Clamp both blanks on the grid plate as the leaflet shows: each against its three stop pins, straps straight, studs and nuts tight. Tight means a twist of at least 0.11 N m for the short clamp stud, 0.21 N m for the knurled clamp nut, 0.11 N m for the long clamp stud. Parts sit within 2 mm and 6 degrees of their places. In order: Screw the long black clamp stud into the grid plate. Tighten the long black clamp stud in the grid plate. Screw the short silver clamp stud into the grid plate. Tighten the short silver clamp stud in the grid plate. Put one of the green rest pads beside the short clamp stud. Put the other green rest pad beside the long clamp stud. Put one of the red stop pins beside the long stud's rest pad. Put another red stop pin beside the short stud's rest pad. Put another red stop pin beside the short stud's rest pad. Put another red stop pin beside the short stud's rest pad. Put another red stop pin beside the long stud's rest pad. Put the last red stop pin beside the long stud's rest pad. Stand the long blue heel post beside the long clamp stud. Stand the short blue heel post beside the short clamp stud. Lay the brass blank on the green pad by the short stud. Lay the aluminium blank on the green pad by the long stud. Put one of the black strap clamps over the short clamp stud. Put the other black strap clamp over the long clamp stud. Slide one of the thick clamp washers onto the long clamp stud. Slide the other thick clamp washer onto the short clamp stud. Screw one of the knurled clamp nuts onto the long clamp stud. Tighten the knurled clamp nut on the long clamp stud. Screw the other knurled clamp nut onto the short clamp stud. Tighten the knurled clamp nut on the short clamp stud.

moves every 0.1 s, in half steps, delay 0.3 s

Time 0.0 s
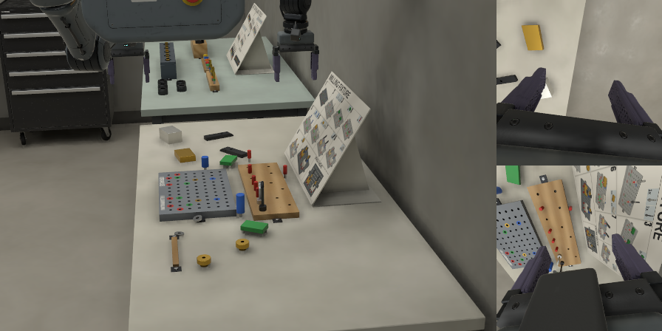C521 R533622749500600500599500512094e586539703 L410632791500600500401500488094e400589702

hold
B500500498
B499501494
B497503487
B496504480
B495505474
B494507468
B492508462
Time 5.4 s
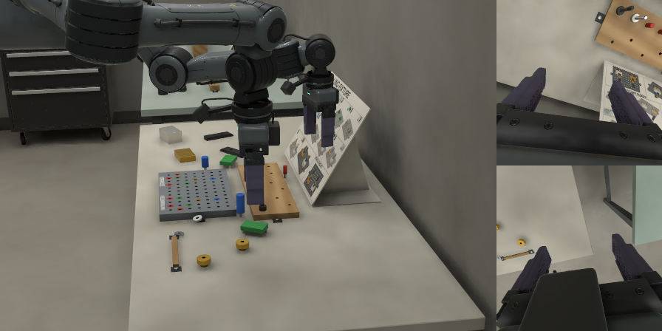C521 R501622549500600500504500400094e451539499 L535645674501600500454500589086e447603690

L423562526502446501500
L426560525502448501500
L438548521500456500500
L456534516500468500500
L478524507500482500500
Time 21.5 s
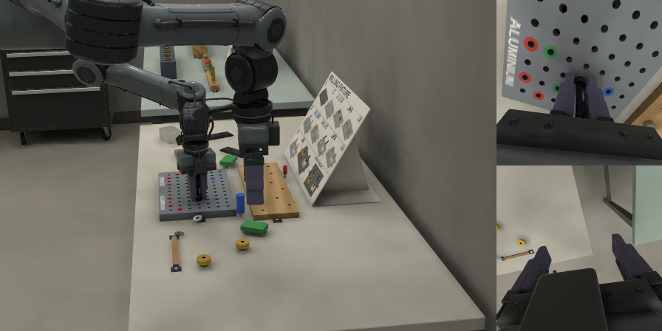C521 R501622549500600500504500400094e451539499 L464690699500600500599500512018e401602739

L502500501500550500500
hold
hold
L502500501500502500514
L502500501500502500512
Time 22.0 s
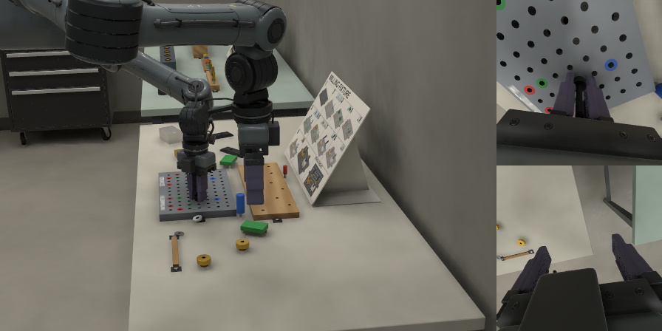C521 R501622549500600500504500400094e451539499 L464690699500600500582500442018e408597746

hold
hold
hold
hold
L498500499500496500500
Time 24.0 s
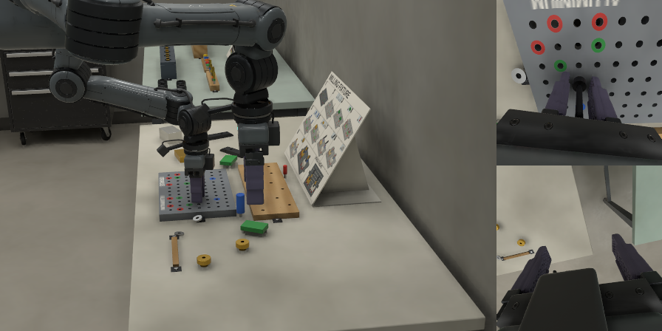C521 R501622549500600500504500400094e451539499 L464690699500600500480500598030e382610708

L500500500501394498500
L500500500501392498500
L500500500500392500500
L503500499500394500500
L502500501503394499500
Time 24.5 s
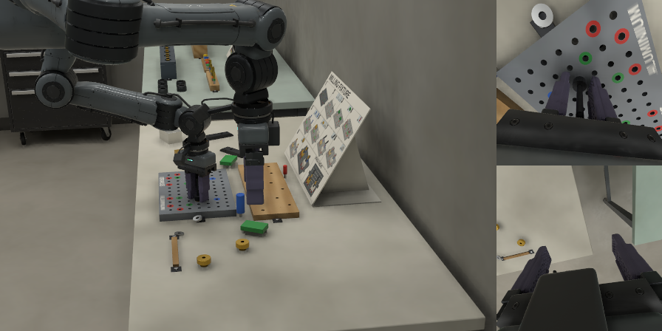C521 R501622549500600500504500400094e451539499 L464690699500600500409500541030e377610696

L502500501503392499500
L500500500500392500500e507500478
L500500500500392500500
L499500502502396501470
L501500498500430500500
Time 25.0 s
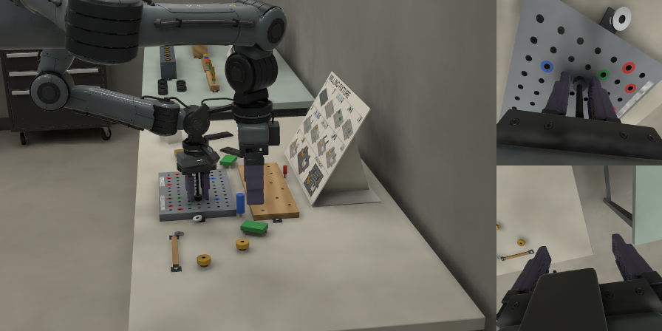C521 R501622549500600500504500400094e451539499 L465690699500600500425500434030e379610688

L501500498500474500500
hold
hold
hold
L500500500500504500500
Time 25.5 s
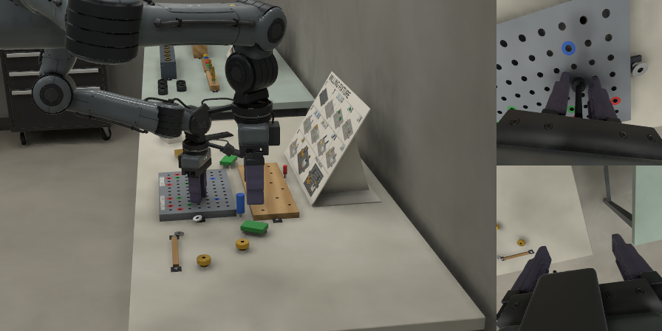C521 R501622549500600500504500400094e451539499 L464690699500600500469500405027e381610684

L502500501500538500500
L502500501500582500500
L502500501500604500500
L502500501500608500500
L502500501500610500500
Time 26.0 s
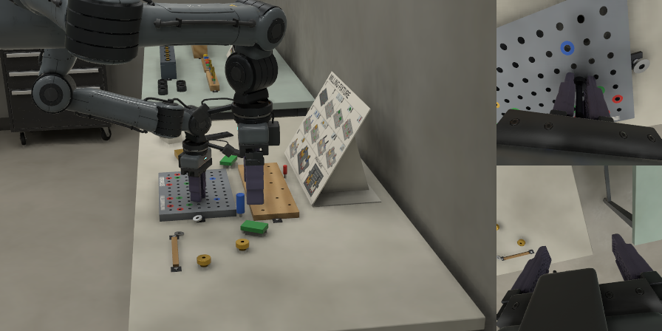C521 R501622549500600500504500400094e451539499 L464690699500600500442500419018e380610687

L502500501500610500500
L502500501500610500500
L502500501500610500500e501500539
L502500501500610500500
L502500501500610500500
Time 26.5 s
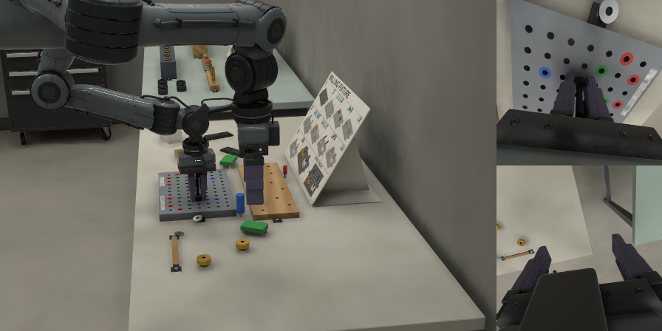C521 R501622549500600500504500400094e451539499 L464690699500600500400500498018e378610695

L502500501501612498500
L502500501501610498500
L502500501500610500500
L502500501500610500500
L502500501500610500500e532496569
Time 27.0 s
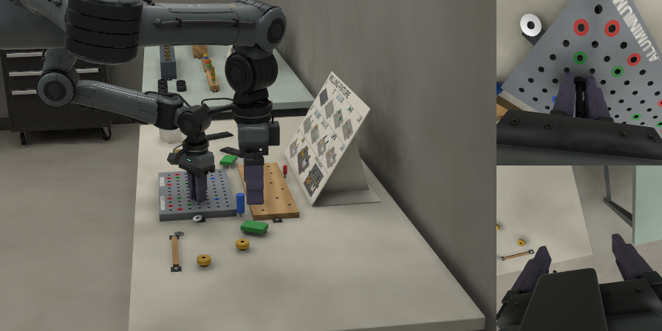C521 R501622549500600500504500400094e451538499 L464690699500600500449500586018e380610705

L503500499501610498500
L503500499501610498500
L503500499500610500500
L503500499500612500500
L503500499500612500500
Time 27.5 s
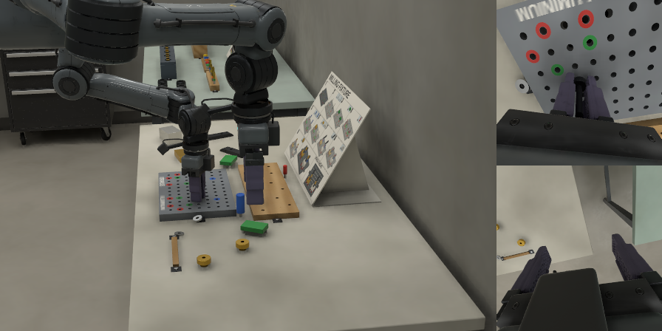C521 R501622549500600500504500400094e451538499 L464690699500600500557500582018e389608723

L503500499500610500500
L503500499500608500500
L502500501500610500500e541474544
L500500500500608500500
L500500500500572500500
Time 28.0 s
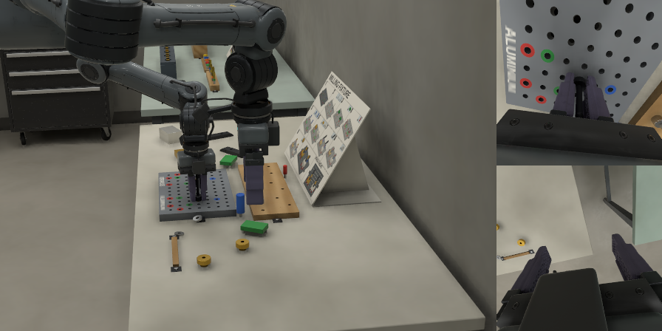C521 R501622549500600500504500400094e451539499 L464690699500600500600500491018e403601741

L500500500500528500500
hold
hold
L500500500500500500514
L500500500500500500512
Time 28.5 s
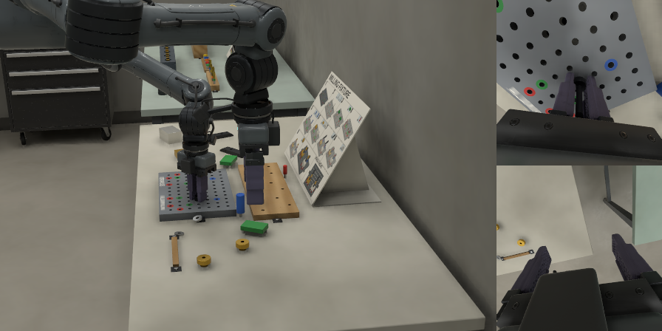C521 R501622549500600500504500400094e451539499 L464690699500600500581500441018e408597746

hold
hold
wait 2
L500500500500482500500
L501500498500440500500
L500500500500404500500
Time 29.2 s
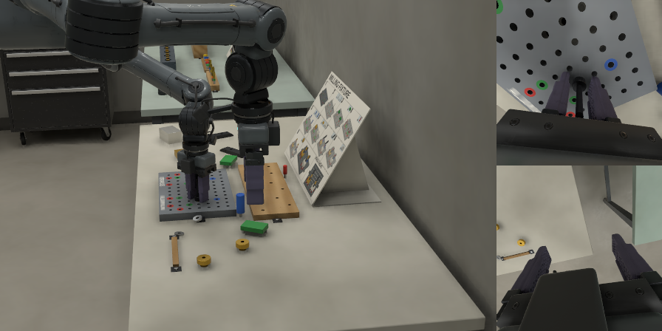C521 R501622549500600500504500400094e451539499 L464690699500600500581500441030e408597746

L500500500500392500500
L499500502500392500500e452528449
L500500500500392500500
L498500499500392500500
L500500500503392499500
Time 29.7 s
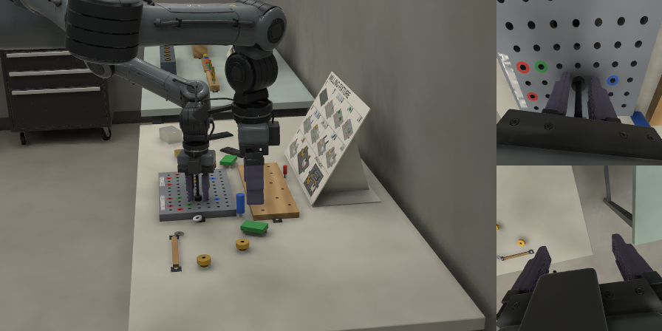C521 R501622549500600500504500400094e451539499 L465690699500600500599500510030e399603737

L500500500502392501500
L501500498500392500500
L500500500501392498500
L500500500501392498500
L500500500500392500500
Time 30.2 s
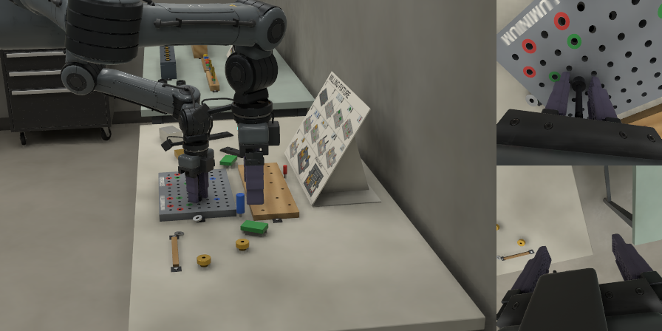C521 R501622549500600500504500400094e451539499 L465690699500600500531500595030e387609718

L502500501500394500500
L503500499501394498500
L500498500503392499500
L500498500501392498500
L500500500501394498500
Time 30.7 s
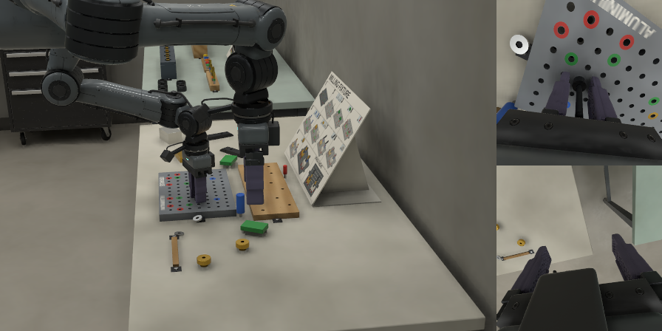C521 R501622549500600500504500400094e451539499 L464690699500600500433500574030e379610702

L500500500500394500500
L503500499500392500500
L503500499500392500500
L500500500502394501500e505500482
L500500500502394501500
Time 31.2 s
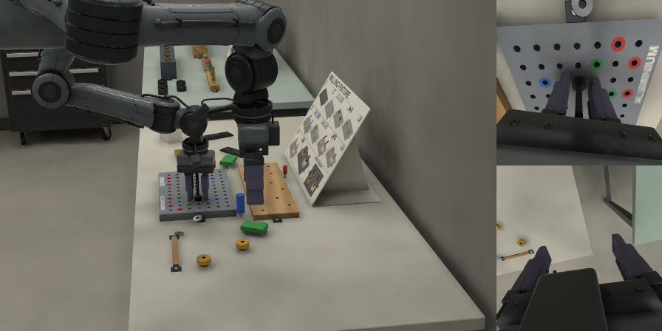C521 R501622549500600500504500400094e451539499 L464690699500600499402500479030e378610692

L501500503503392499500
L500500500501410498470
L498500499500452500500
hold
hold
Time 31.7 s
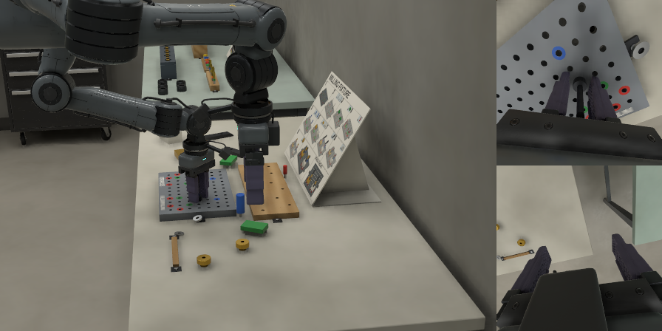C521 R501622549500600500504500400094e451538499 L464690699500600500463500407030e381610684

L502500501
hold
L502500501500518500500
L502500501500560500500
L502500501500594500500
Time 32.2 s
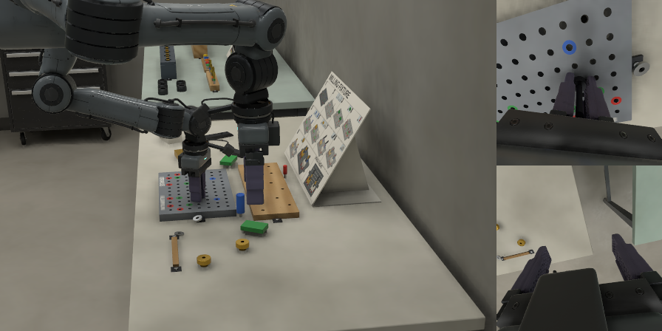C521 R501622549500600500504500400094e451538499 L464690699500600500469500405018e381610684

L502500501500608500500
L502500501500612500500
L502500501500612500500e491500539
L502500501500610500500
L502500501501610498500
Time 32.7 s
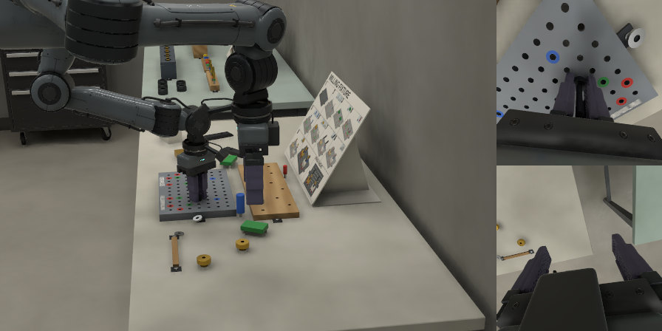C521 R501622549500600500504500400094e451538499 L464690699500600500414500449018e378610691

L502500501501610498500
L502500501500610500500
L502500501500610500500
L502500501501610498500
L502500501501610498500
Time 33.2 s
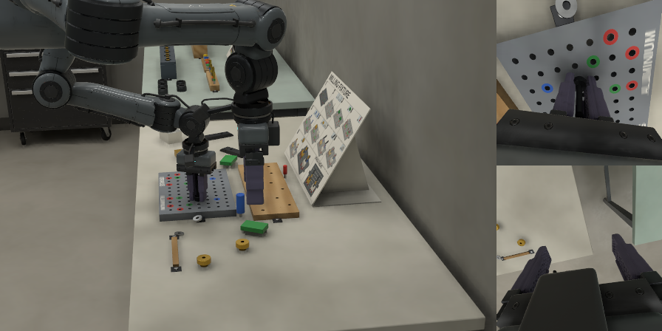C521 R501622549500600500504500400094e451539499 L464690699500600500418500558018e378610700

L502500501500610500500e527498561
L502500501502610501500
L502500501501612498500
L502500501501610498500
L502500501500610500500
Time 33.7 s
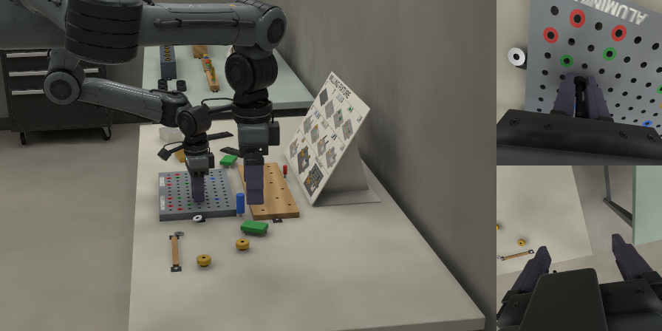C521 R501622549500600500504500400094e451538499 L464690699500600500498500600018e385609714

L502500501500610500500
L502500501501612498500
L501500503501612498500
L501500503502612501500
L502500501500612500500e544474546
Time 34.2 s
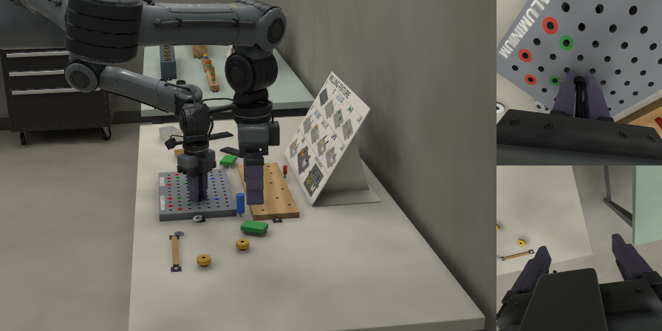C521 R501622549500600500504500400094e451538499 L464690699500600500585500552018e396604734

L502500501500612500500
L502500501501594498500
L502500501500552500500
hold
hold
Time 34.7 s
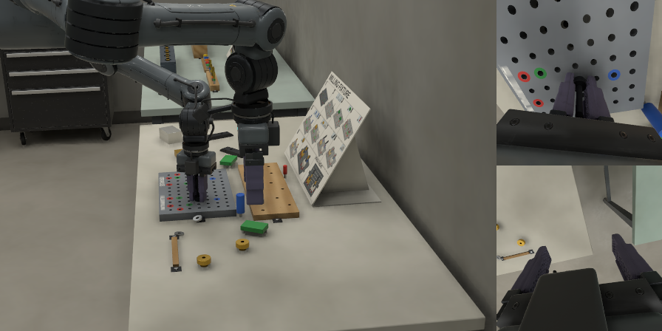C521 R501622549500600500504500400094e451538499 L464690699500600501589500454018e408597746

L500498500500500500515
L500498500500500500512
hold
hold
L500500500500498500500
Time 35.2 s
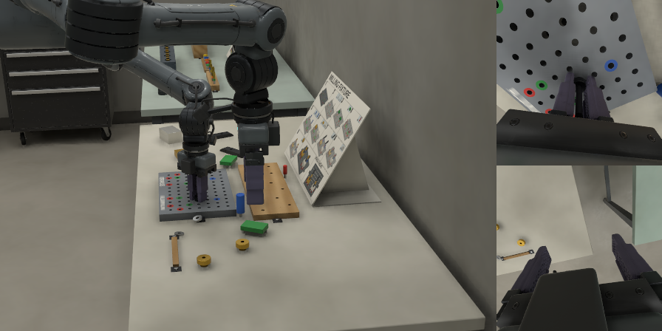C521 R501622549500600500504500400094e451538499 L464690700500600500581500442018e409597747

L500500500500460500500
L501500498500414500500
L498502499500390500500e454530458
L498502499500388500500
L497502501500424500500
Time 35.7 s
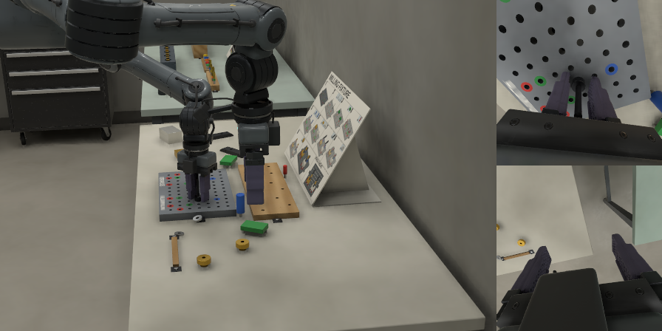C521 R501622549500600500504500400094e451538499 L465690699500600500598500481030e406599744

L502500501501470498500
hold
hold
hold
L500494500
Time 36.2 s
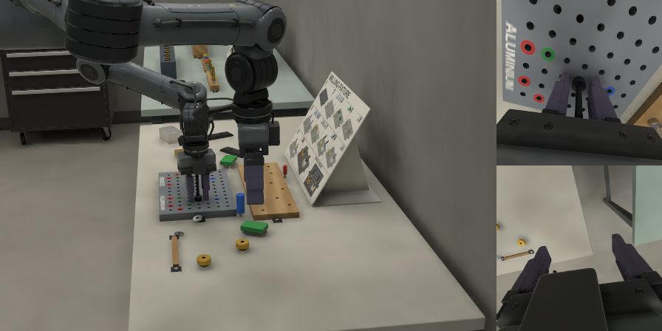C521 R501622549500600500504500400094e451539499 L465690699500600500596500527030e398603737

L500470500
L500446500500500500508
L501436498e521500504
L505436496500502500500e562470555
L506436502e595434596
L509434504501496503500e614414599
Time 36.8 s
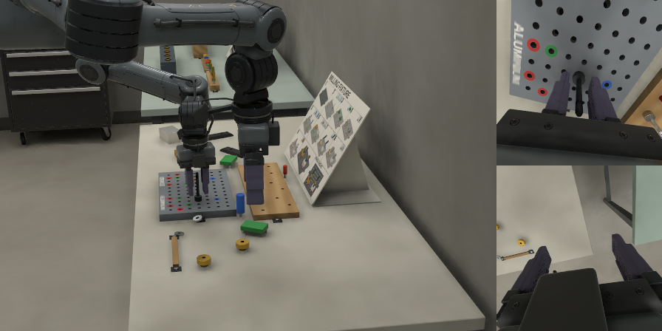C521 R501622549500600500504500400094e451539499 L464682699501600500596499527030e399603737

L515432503499490504500e619406578
L529440500499484504500e611414549
L560468496501472503500e597444513
L586500492499460502500e586470485
L597522487499458502500e581480472
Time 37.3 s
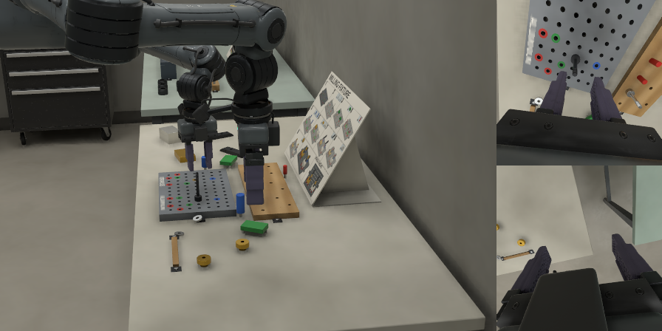C521 R501622549500600500504500400094e451538499 L468664699501600500595499531038e428582757

L596530489499458502500e576484464
L595534490500458500500e566494457
L589532492500462500500e551506452
L570526491500470500500
L549520494501478498500
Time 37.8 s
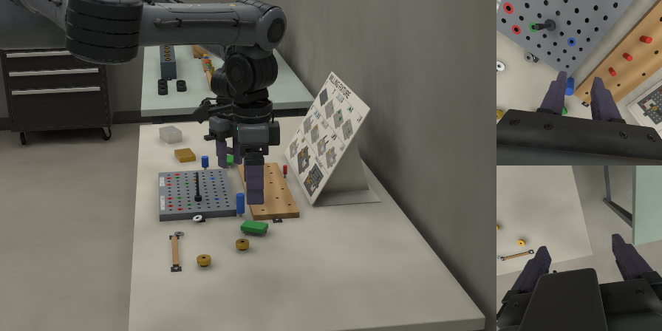C521 R501622549500600500504500400094e451539499 L492667696499600500577500564038e450577749

L523516498
L507512500499498497500
hold
L497502501500500500500
hold
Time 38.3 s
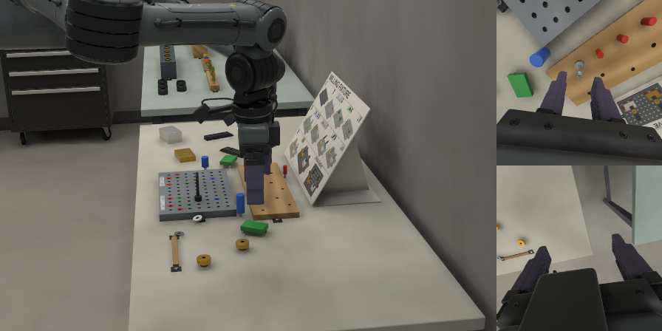C521 R501622549500600500504500400094e451539499 L506673695500600500562500578038e455579742

L500500500
L500506500
L500526500
L498546499
L498558499
L500560500
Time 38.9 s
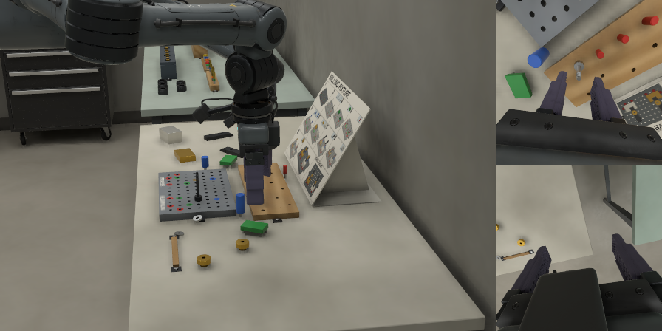C521 R501622549500600500504500400094e451538499 L506676695500600500562500578038e455580741

L500552500
L499540502
L500520500
hold
hold
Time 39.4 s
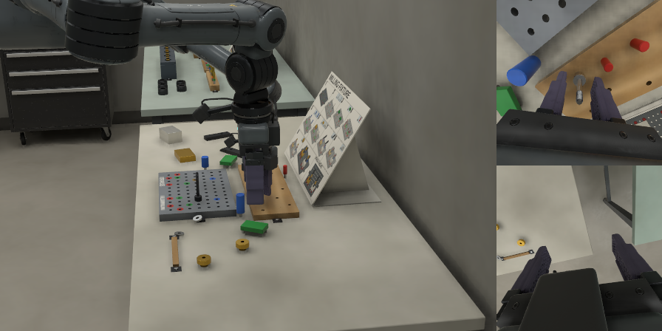C521 R501622549500600500504500400094e451538499 L506690695500600500562500578038e455585735

L499500502500498500462
hold
L500500500500500500500
hold
hold
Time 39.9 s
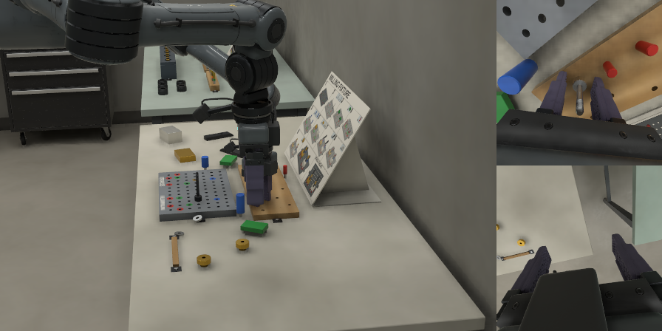C521 R501622549500600500504500400094e451539499 L506691695500600500562500579038e454585735

hold
hold
hold
hold
hold
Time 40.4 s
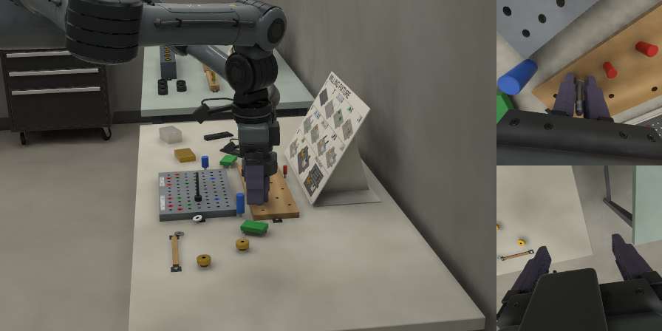C521 R501622549500600500504500400094e451539499 L506691695500600500562500578018e454585735

L500470500
L494442506500494500500
L470446528500470500500
L444466552499446502500e449486567
L426486566499432502500
L422498571500424500500
L422504571500422500500
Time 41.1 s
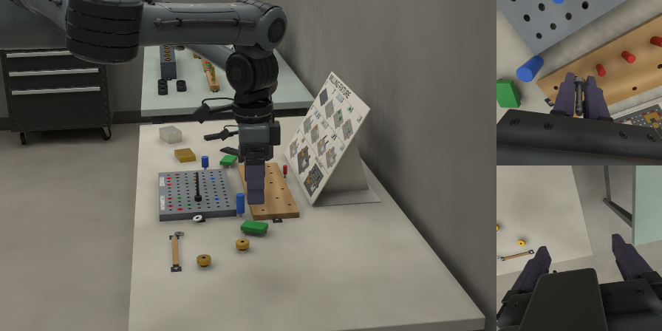C521 R501622549500600500504500400094e451539499 L497680702500600500537500593018e448582746

L422506571500424500500
L422506571500424500500
L422504571499422502500
L422504571500424500500
L426506569500428500500e441450543
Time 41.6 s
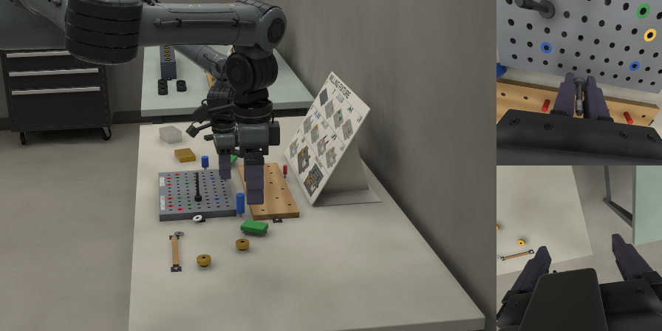C521 R501622549500600500504500400094e451539499 L476681722500600500464500593018e426578762

L442512553498444499500
L464516534498462499500
L483518515500480500500
L494514506
L500508500
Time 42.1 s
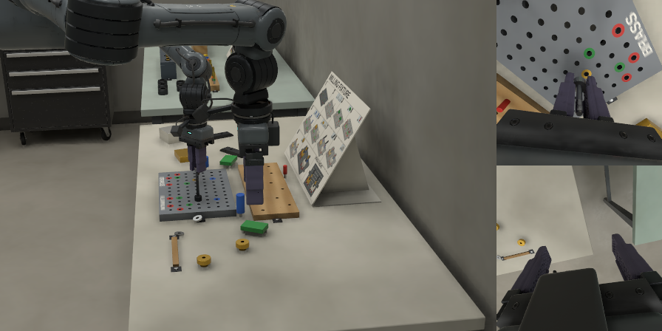C521 R501622549500600500504500400094e451539499 L461684736500600499423500564018e412568771

hold
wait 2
L500502500
L500506500
L500508500
L500508500
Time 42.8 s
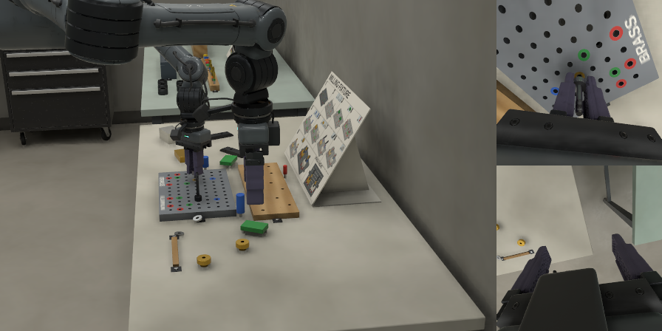C521 R501622549500600500504500400094e451539499 L460686737500600500422500562018e412569770

L500508500
L500510500
L500510500
L500508500
L500506500
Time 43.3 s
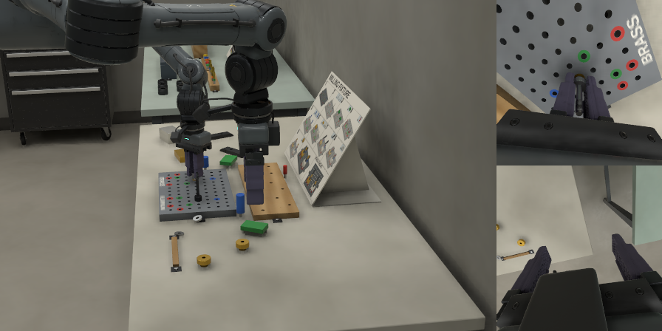C521 R501622549500600500504500400094e451539499 L460689737500600500422500562018e412570770

hold
hold
L500506500500546500500
L500506500500594500500
L500506500500610500500
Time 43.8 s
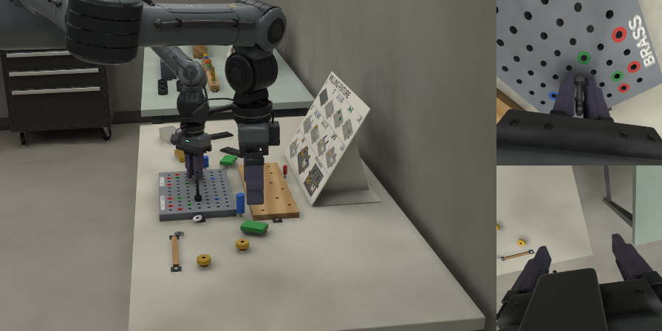C521 R501622549500600500504500400094e451539499 L460689737500600500422500562018e412571769

L500506500500612500500
L500506500500612500500
L500506500500612500500e518490502
L500506500500612500500
L500506500500612500500
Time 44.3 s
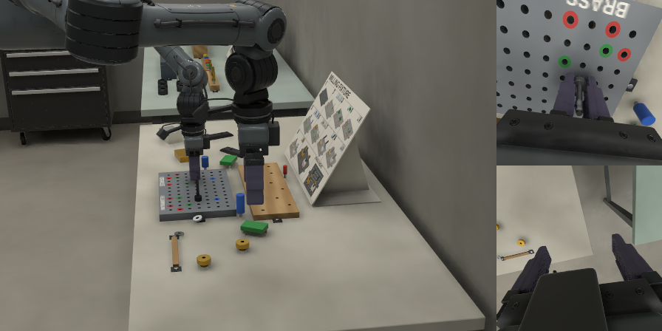C521 R501622549500600500504500400094e451539499 L460689737500600500508500600018e415569770

L500506500500610500500
L500506500500610500500
L500506500500612500500
L500504500500612500500
L500504500500612500500
